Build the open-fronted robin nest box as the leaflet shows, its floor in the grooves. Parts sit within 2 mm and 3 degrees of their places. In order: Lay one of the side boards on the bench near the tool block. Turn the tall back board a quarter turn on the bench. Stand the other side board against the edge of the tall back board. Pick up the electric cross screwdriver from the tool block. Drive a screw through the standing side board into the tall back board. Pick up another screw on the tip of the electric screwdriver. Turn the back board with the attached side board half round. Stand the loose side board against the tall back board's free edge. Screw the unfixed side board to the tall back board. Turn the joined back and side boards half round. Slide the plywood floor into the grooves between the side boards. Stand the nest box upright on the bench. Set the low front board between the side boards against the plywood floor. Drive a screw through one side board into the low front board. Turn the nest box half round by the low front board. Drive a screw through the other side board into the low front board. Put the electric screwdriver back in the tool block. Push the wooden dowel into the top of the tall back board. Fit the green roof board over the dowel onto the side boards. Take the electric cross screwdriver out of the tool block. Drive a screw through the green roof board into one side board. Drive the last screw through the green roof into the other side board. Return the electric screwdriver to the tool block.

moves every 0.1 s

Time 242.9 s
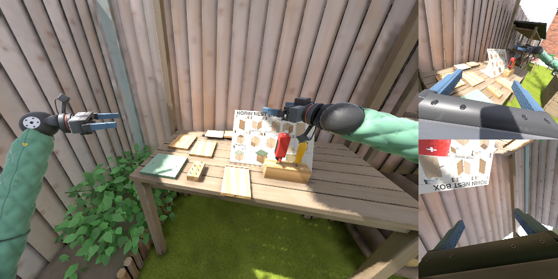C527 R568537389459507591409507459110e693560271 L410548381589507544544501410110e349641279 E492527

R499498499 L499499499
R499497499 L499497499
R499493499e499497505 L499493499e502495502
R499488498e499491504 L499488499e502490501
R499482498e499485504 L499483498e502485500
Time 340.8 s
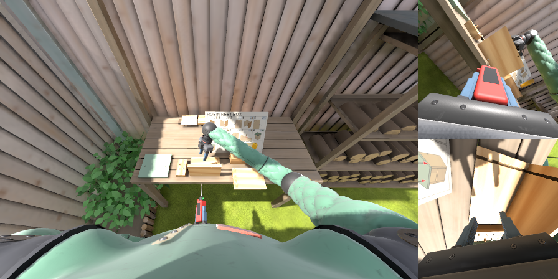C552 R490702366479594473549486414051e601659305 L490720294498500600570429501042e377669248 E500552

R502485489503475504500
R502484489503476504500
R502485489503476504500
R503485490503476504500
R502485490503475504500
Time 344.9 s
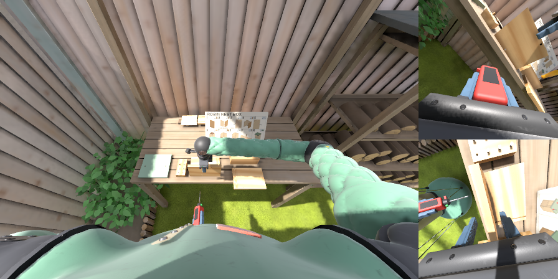C552 R495692343500600500500500600051e619630328 L486729287499532595578440521042e370666245 E500552

R501521499 L487519481475503507500
R501515499500500500460 L485515484476503506500e482487504
R501508499500500500460 L481512487476502506500
R501503499500500500460 L478510490475502506500
R501499499500500500460 L474506493476503505500
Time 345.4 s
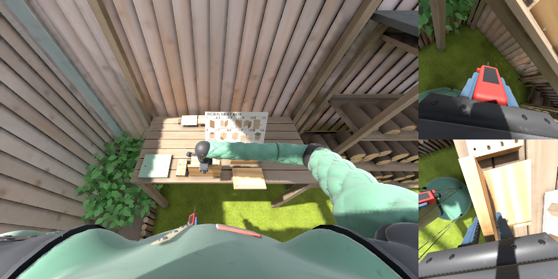C552 R495699343500600500500500600023e618632326 L477738279497571571585464539042e360659245 E500552

R501498499500500500477 L471502497476503505500
L467498501475503504500
L465494504475502503500e470467525
L463490507475502503500
L461486510475502503500
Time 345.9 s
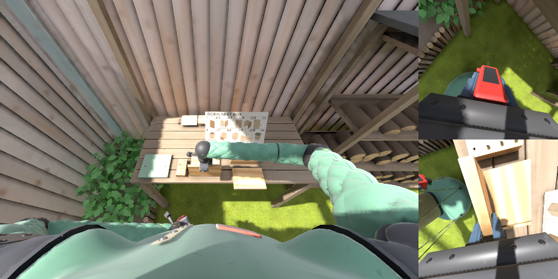C552 R495699343500600500500500600016e619632326 L460737279495594533588489546042e345643254 E500552

L462479516476501502500
L465471521477500502500
L474464528482498501500
L484460532488496500500
L494456535494495500500
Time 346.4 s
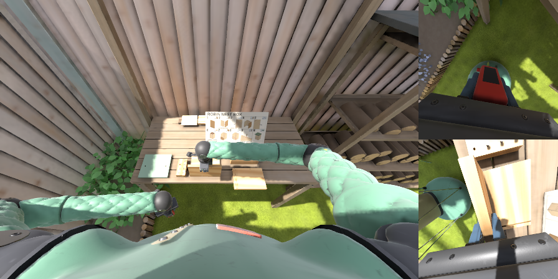C552 R495699343500600500500500600016e619632325 L445723291494600498588507548042e334625264 E500552

L502455536498494500500
L506456536501494499500
L507456536501494499500
L506457535502494499500
L507456536502494499500
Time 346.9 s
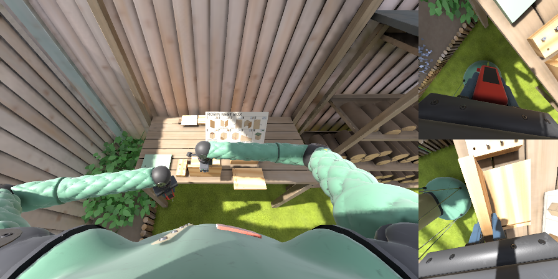C552 R495699342500600500500500600016e619632325 L446700309496600496582505557042e332618273 E500552

L507456536502494499500
L507456536501494499500
L507456535501494499500
L507456535502494499500
L507456535502493499500
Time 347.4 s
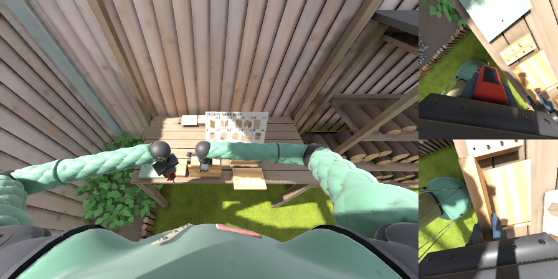C552 R495699342500600500500500600016e619632325 L449678328498600499576502565042e334613283 E500552

L507459533502494499500
L506470528501495499500e507492521
L505483522501496499500
L503497512
L502505503
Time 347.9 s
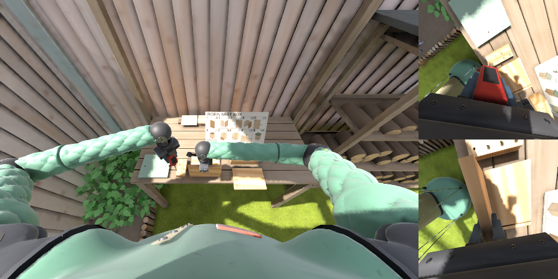C552 R495699342500600500500500600016e619632324 L451666342500600500570500572042e336611291 E500552

L501506499
L501505498
L501504499
L501504499
L501503499
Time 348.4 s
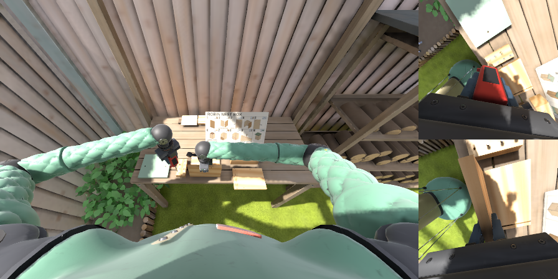C552 R495699342500600500500500600016e619632325 L451670342500600500570500572042e337612290 E500552

L501501499
L501499499
hold
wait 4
L502498499
hold
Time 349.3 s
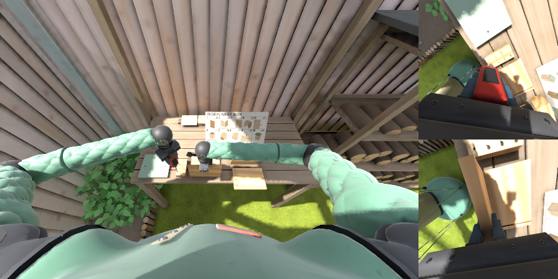C552 R495699342500600500500500600016e619632325 L452671342500600500570500571042e337612290 E500552

hold
hold
L501501500
L500505501
L500507502
L500506501
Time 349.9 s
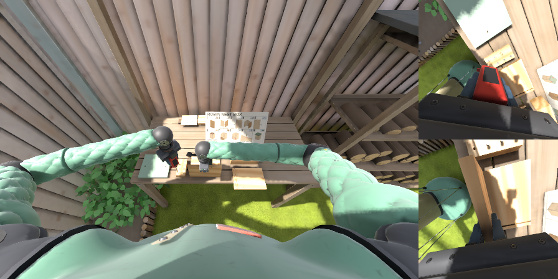C552 R495699342501600500500500600016e619632325 L451674343500600500570500571042e337613290 E500552

L501505500
L501503500
L501500500
L500499500
L500499499
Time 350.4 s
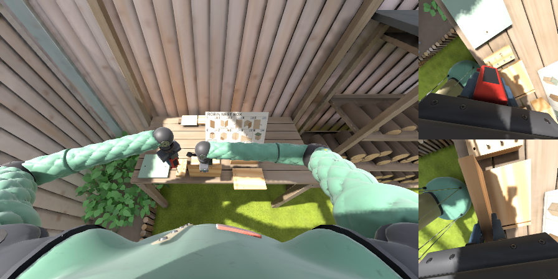C552 R495699342500600500500500600016e619632325 L451676343500600500570500571042e338614290 E500552

L500499498500499500500
L501499497
L503499497
L503499499
L503499501
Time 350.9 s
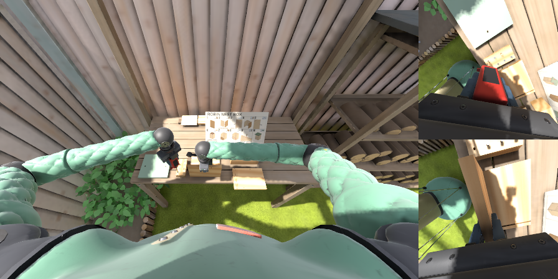C552 R495699342501600500500500600016e619632325 L452676343500600500569500572042e338614290 E500552

L501499500
L500500499
L500501499
L500502499
hold
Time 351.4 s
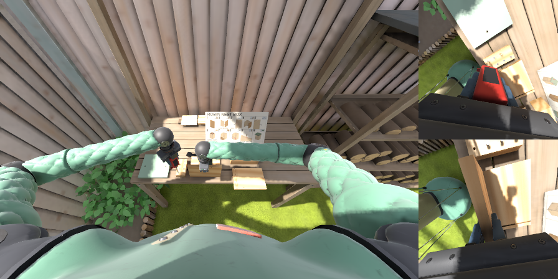C552 R495699342501600500500500600016e619632325 L451676343500600500569500572042e338614290 E500552

L501501498
L501491498
L501481499
L501474499
L501473499
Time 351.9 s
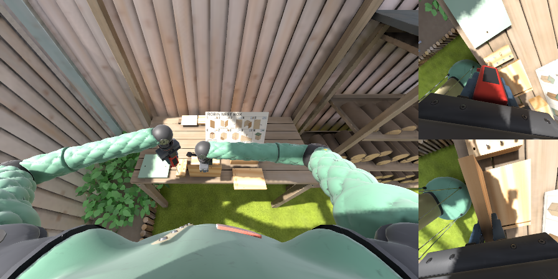C552 R495699342501600500500500600016e619632325 L451671343500600500569500572042e337612290 E500552

L501473499
L501475499
L501484499
hold
hold
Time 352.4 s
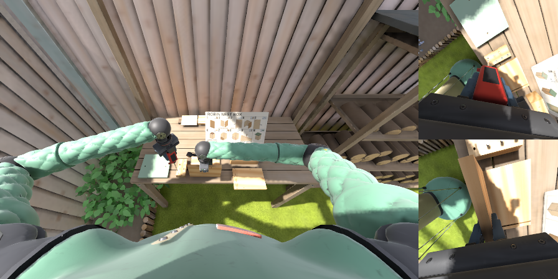C552 R495699342500600500500500600016e619632325 L451662343500600500569500572042e337609292 E500552

hold
L489497500501498496500
L475495501502495491500
L459493502504492487500
L452493502505491484500
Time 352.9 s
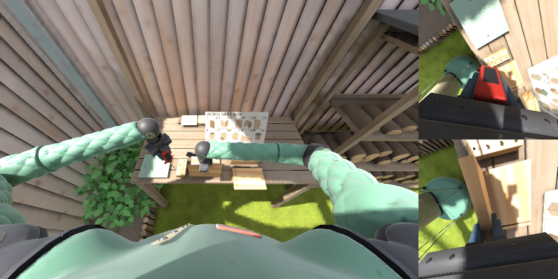C552 R495699342501600500500500600016e619632324 L442661343511599503564491576042e327602279 E500552

L448493504505490483500
L449492504505491484500
L449493504504492487500
L448493504504493490500
L447495502502496494500
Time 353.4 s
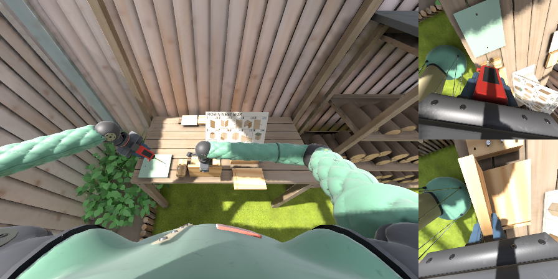C552 R496699342500600500500500600016e620632325 L416659346535593514547470583042e311575252 E500552

L445497500
L444499498499501503500
L444500496498504507500
L443501494497507512500
L443503493496509515500
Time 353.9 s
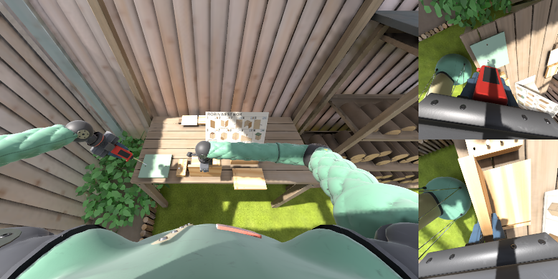C552 R496699343501600500500500600016e620632325 L386659345529595511552475581042e308558240 E500552

L442504493495510517500
L443503493495510518500
L451502494496509516500
L462501495497507513500
L479500496498504508500
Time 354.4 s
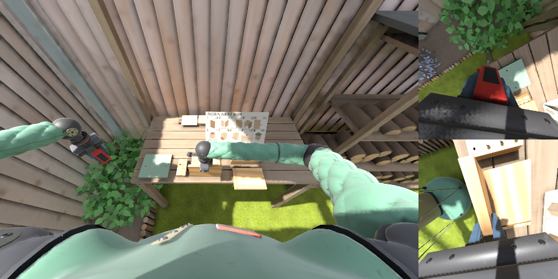C552 R496699342501600500500500600016e620632325 L359662342503600501569497573042e308554237 E500552

hold
L501498499
hold
hold
hold
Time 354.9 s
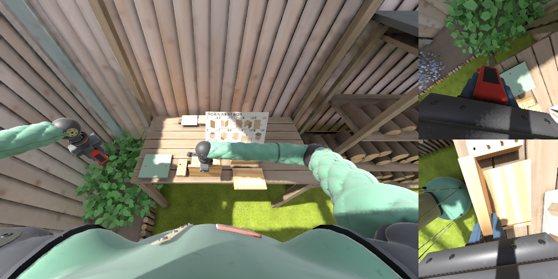C552 R496699342501600500500500600016e620632325 L357662342500600500570500572042e308555237 E500552

R501492499e498495505
R501486499
R501479500
R501475499
R500474499
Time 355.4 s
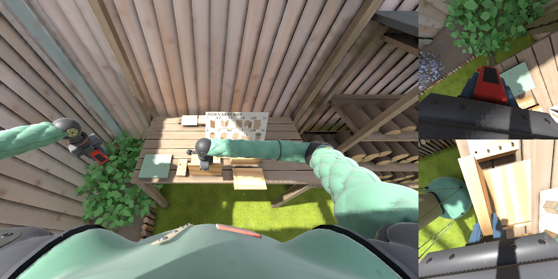C552 R496693342500600499500501600016e621629327 L357662342501600500570500572042e308555237 E500552

R500475499501501500500
R496479501501508500500
R491484502501516501500
R486491502501524501500
R484495503501529500500
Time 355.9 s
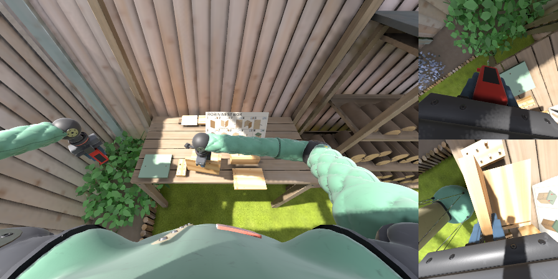C552 R492684343500600500521500598016e618631328 L357662342501600500570500572042e308555237 E500552

R484498505500531500500
R484498508500531501500e478517497
R486498509501530501500
R487497510501530500500
R488498512501530500500
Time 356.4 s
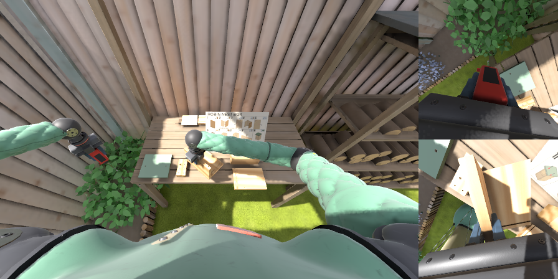C552 R484684348500600500571500571016e608640324 L357662342501600500570500572042e308555237 E500552

R489497514501531500500
R492498515501531500500
R493497516501531500500
R496498517500531500500e482511495
R497497517500530500500e483510496
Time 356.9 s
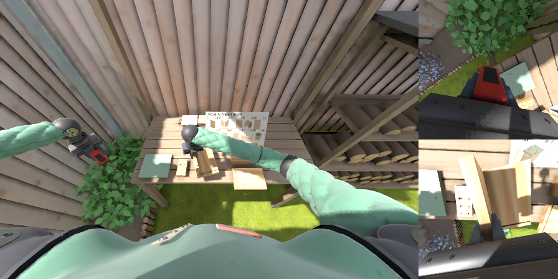C552 R479684356500600500598500522016e599648320 L357662342501600500570500572042e308555237 E500552

R500497518501531500500e484511494
R502497517501531500500e484511493
R504497517501531500500e485510493
R506497517501530500500e486510494
R508498516500531500500e486510493
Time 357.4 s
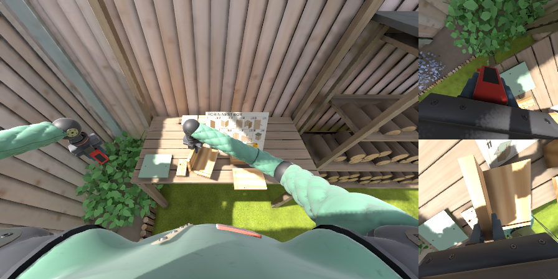C552 R480684366500600500594500465016e594654315 L358662342501600500570500572042e308555237 E500552

R509498515500530500500
R511497514500530500500
R513498512500531500500e491508493
R515497511500531499500e501498502
R517497510500530499500e503497503
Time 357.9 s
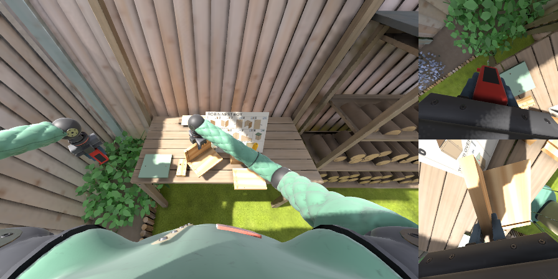C552 R486684374500600500560500420016e592659310 L358662342501600500570500572042e308555237 E500552

R517497508500529499500e499502497
R516499504500527500500
R515497504500525500500
R515498502500524500500
R512500501500519499500
